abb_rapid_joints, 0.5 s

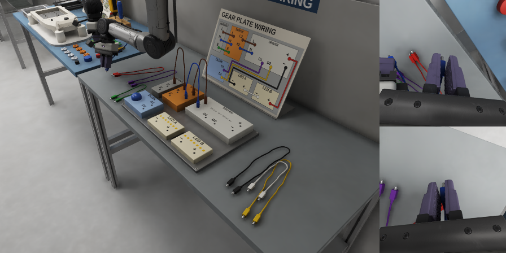R joints 7 -3 -102 93 30 -100 77, -48 103 79, -34 -18 -92, -48 88 0, 11. L joints 5 66 -102 138 -4 -66 45, 0 251 133, -6 -10 -99, 77 63 -11, 11. Torso joints 606. Base. Camera -530 -1159 714, 48 62 -62, 78 -62 -1
T_ROB_R: MoveAbsJ [7.0,-2.7,-102.1,93.4,29.7,-100.2,77.2], vmax, fine, tool0;
T_ROB_R: g_MoveTo 10.8;
T_ROB_L: MoveAbsJ [4.9,66.3,-102.2,138.1,-3.8,-66.0,45.5], vmax, fine, tool0;
T_ROB_L: g_MoveTo 10.8;
Set_torso [605.8];
Set_base [0.0,0.0,0.0];

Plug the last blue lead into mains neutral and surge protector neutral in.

T_ROB_R: MoveAbsJ [15.1,9.0,-119.5,117.2,1.4,-101.0,84.2], vmax, fine, tool0;
T_ROB_R: g_MoveTo 0.0;
T_ROB_L: MoveAbsJ [-7.8,53.3,-100.9,132.0,-40.2,-68.5,65.1], vmax, fine, tool0;
T_ROB_L: g_MoveTo 0.0;
Set_base [0.0,-0.3,0.0];
